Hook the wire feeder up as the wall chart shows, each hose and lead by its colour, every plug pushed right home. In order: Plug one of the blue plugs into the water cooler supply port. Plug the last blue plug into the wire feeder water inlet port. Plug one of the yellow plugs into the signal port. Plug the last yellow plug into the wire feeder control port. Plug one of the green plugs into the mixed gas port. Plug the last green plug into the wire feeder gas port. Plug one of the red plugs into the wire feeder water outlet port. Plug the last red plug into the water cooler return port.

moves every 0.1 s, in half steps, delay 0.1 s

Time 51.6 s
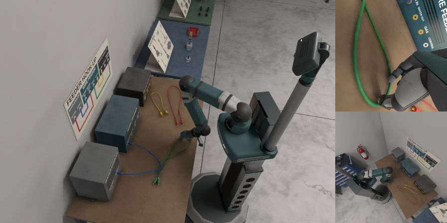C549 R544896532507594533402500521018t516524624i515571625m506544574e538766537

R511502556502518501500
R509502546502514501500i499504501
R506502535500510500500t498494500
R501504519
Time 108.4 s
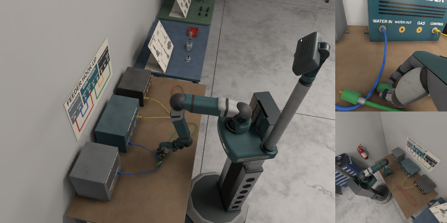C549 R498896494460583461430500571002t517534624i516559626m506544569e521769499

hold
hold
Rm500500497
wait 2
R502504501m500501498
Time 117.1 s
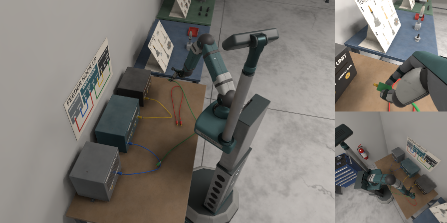C549 R514853638444583498525519595002t515535624i516559626m506545563e557730576

R434574560487504500500t503528487i506471486
R437580554488502501500
R442584548489502499500t503527488
R450588541491504500500
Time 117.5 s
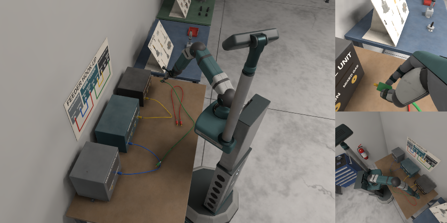C549 R499869650444582491527529592002t516535623i516560626m506545563e549751583

R464580528493504501500
R477564517496502500500
R491534509
R499512502
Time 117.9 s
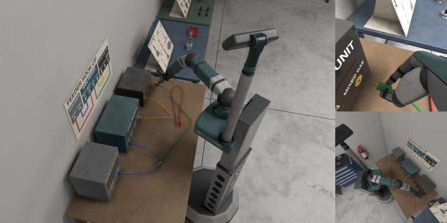C549 R492884655444582487529534589002t516535624i516559626m506545563e546768584

Rt501525489i505474488
Rt500517494i503481493m500500499
Rt499512496i502486495
Rt500512496
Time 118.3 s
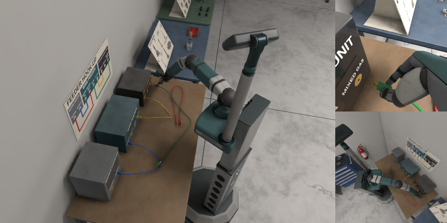C549 R492885655444582487529534590002t516535624i515560626m506545562e546768585

hold
hold
hold
hold
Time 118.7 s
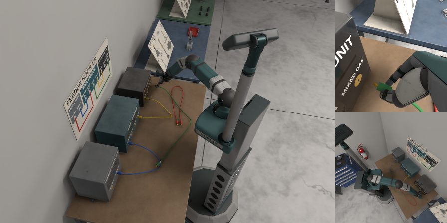C549 R492885655444582487529534590003t516534624i516559626m506545562e546768585

hold
hold
hold
hold
hold
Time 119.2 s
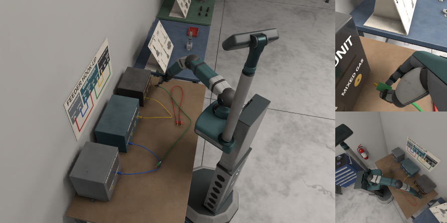C549 R492885655444582487529534590003t516534624i516559626m506545562e546768585

hold
hold
hold
hold
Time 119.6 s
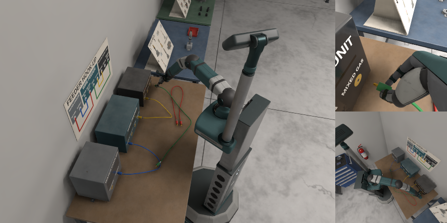C549 R492885655444582487529534590003t516534624i516559625m506545562e546768585

hold
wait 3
R486498504503496499500
R472498505507490499500
R469498506507488499500
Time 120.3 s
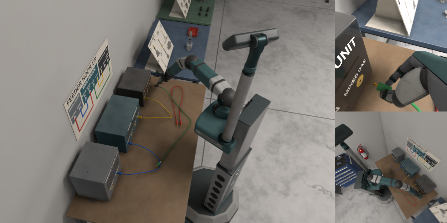C549 R489885656445582487526532591002t516534624i516559625m506545562e546770584

R474498506505492498500
R485498503
R494500499502498501500
hold
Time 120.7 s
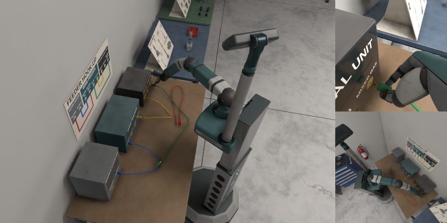C549 R485885657446583487522529593002t516534624i516559625m506545562e544772583

hold
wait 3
Rt501513496i502488496m500500501
hold
hold
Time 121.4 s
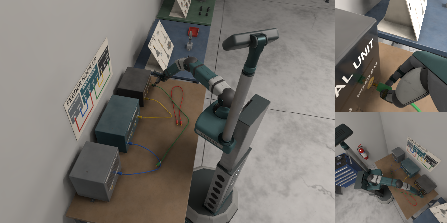C549 R485885657445583487522529593002t516535624i516558625m506545562e544772583

hold
hold
hold
hold
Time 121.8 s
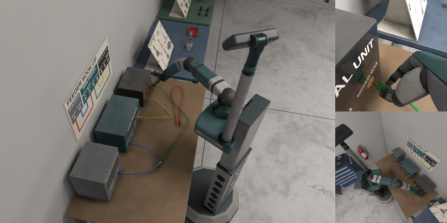C549 R485885657445583487522529593001t517536624i516559625m507545563e544772583

hold
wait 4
R499500502
R497500501
R493500501498500499500
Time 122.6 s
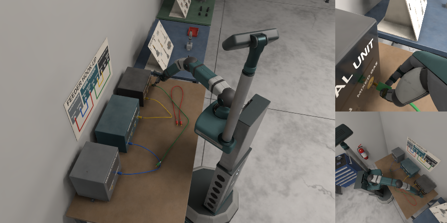C549 R485885657445583487522529593001t517536624i516559625m507545563e544772583

R492498502
R492498502
R493500501
R493500501499500502500
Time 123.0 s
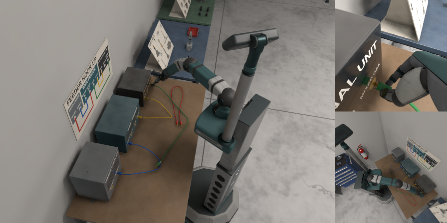C549 R484885657446583486522530593001t517536624i516559625m507545563e544773583

R490498501
Rt501514495i503484494
R495500502500500500500t502517494i503481493
Rt503520492i504478491
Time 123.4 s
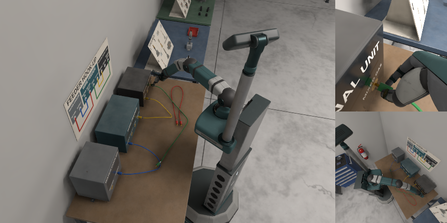C549 R483885657445583486522530593001t514536623i516559626m507545563e544774583

Rt504522490i505475489
Rt505525489i505472487
Rt506526488i506471486
R493498501
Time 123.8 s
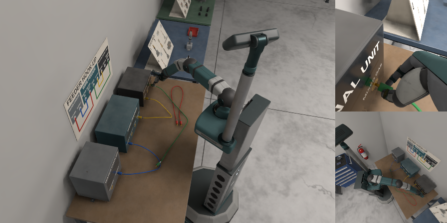C549 R483885657445583486523530593001t514536623i516559626m507545563e544774583

R490498501
R489498503
R487498502
hold
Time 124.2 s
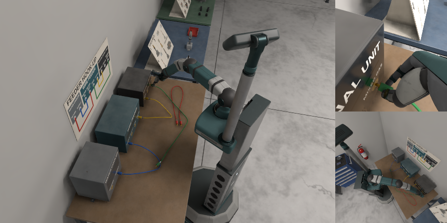C549 R483885657445583486523531592001t513536623i516560626m507545563e544775583

hold
R503498499
R515498497503500499500
R521500495503500499500
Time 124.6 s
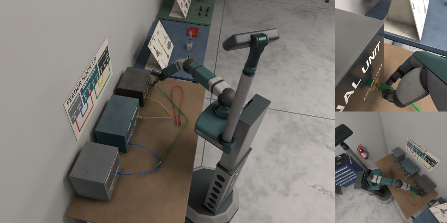C549 R483884657445583486522530593001t514536623i516559626m507545563e544773583

R518500496t506520492i504478491m500500499
Rt504513496i502485495
R498498499t503511496i502487495
hold
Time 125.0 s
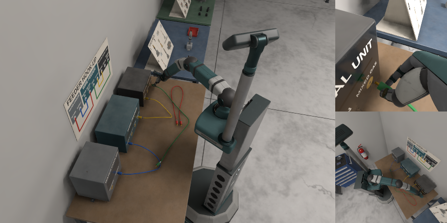C549 R486884656445583487523529593002t518535624i515560626m507545562e544771583

Rt501512496
hold
hold
R497500494
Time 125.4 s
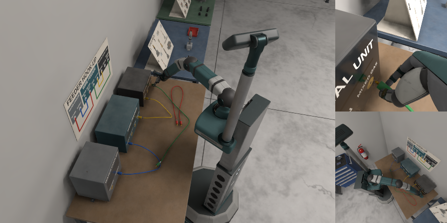C549 R486884657445583487523529593003t518534624i516559625m507545562e544771583

R494500490
R495500493500500500500
hold
hold
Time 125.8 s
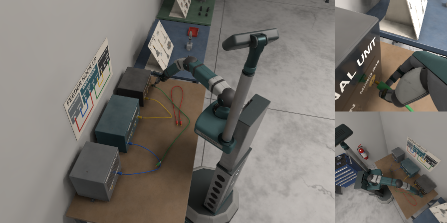C549 R485884655445583487522530593003t518534624i516559625m507545562e544771583

R516500495507500504500
R533502486514500508500
R544504478521500511500t500513496i502487496m500500501
R546508475526500512500t500516495i503484495
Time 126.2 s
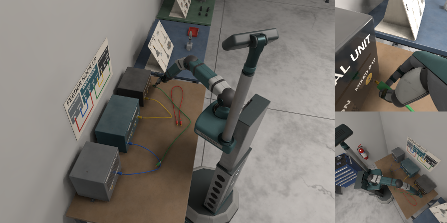C549 R489885654442581493521524595003t518534624i516559625m507545562e545767584

R544510474529500513500t500514495i503486495
R538514475529500513500t500517494i503482493
R528516481524500511500t501519492i503479491
R517518489519498508500t501522491i503477490
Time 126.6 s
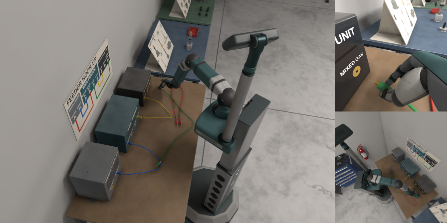C549 R498887649435576509520506598002t517535624i516559626m507545563e547768585

R507520495t501521492i504478491
R502522496504500502500t500513496i501486495m500500499
R499520497t500504499
R500520500t501505498i497493497m500500501
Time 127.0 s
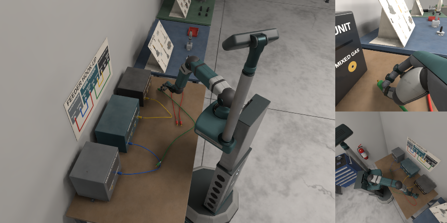C549 R499891648433573513519500598000t515542622i520551623m507545562e547773585

R499514502t500497502i497502502m500498512
Rt500498502
Ri499500501
R500500500t501502501i500498500
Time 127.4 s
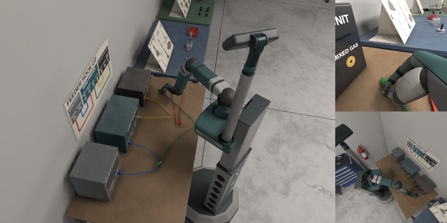C549 R499893648433573513519500598000t514539624i516553625m507543573e547775585

R500500500t501500501i500500501
R507480504500502500500t501485500i499517500
R519454508500504500500t501482500
R541440517500508500500i499516499
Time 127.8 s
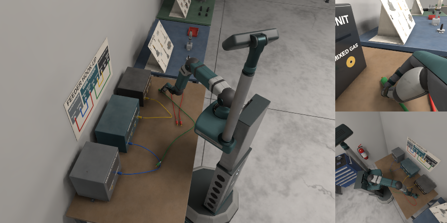C549 R500890649433573514520500598003t515533625i516560626m507543574e548770586

R563438531500512500500
R560472532500512500500
R540516522500508500500
R520530509
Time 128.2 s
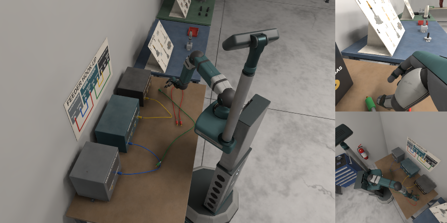C549 R511882654434573519528500596020t515522624i515571625m507543574e554765588

R509514505
R504502502
hold
R500500500498500499500
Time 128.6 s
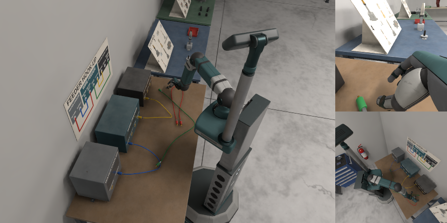C549 R513885655434573520529500596020t515522624i515572625m507543574e555766589

R496500500493502501500
R488498498487504502500
R475498496478504502500
R462500495470506500500
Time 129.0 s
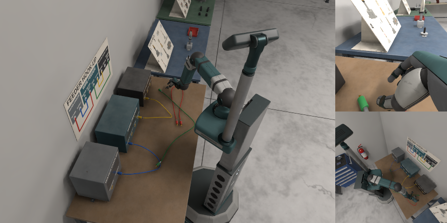C549 R511885655434574516530507595020t515522624i515572625m507543574e553765588

R454504496466508500500
R453508495466508500500
R464514494471508498500
R475518496477508497500
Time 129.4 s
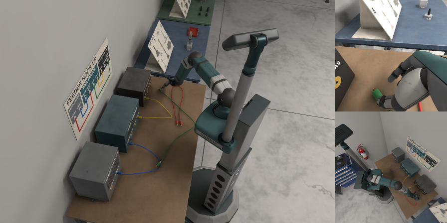C549 R502886653435576502536529589020t515522624i515572625m507543574e550765586

R488526498486504497500
R496534500494502499500
R496528498
R494516494500498500500
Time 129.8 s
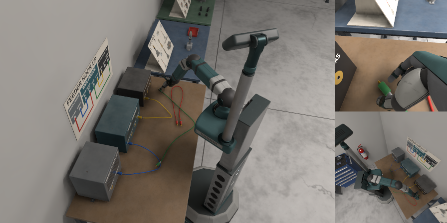C549 R499892652436576497539536585020t515522624i515572625m507543574e548771586

R485506490502496501500
R475502482502494501500
R470500475500494500500
R471500473500494500500
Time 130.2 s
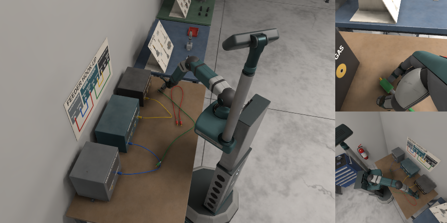C549 R495894649436576495536536586020t515522624i515572625m507543574e546771584

R472500471502492501500
R474500468504490500500
R479502464511488501500
R482504461516484504500
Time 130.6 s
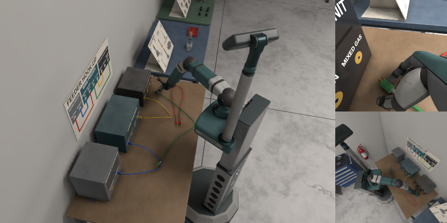C549 R490894643436576493530534589021t515522624i515572625m507543574e542770582

R485504460520482504500
R488504459522484505500
R490504456522484505500
R492506457520484504500
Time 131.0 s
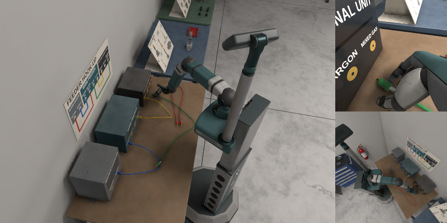C549 R487895635434575496518520596021t515522624i515572625m507543574e539771580

R497506464525484504500
R500508475529486504500
R500506487520490504500
R499502493510496503500
